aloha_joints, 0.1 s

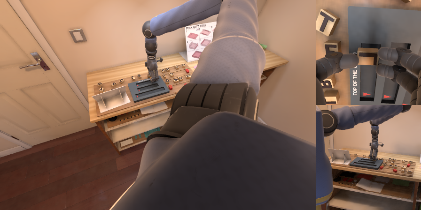R joints -25 103 1 104 -63 5 -34, 543 -734 52, 1 -1 -100, -79 61 -1, 28, tips 0 -27 159, 15 24 160, -15 24 160. Torso joints 737. Base. Head -59 51. Camera 93 -75 707, 32 -53 -78, -86 -52 0
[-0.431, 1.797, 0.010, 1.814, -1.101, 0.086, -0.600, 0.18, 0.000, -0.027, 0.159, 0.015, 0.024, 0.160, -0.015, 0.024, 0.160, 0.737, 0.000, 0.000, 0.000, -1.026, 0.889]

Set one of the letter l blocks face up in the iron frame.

[-0.401, 1.786, -0.013, 1.823, -1.109, 0.076, -0.602, 0.09, 0.000, -0.023, 0.157, 0.015, 0.022, 0.160, -0.015, 0.022, 0.159, 0.737, 0.000, 0.000, 0.000, -1.024, 0.889]
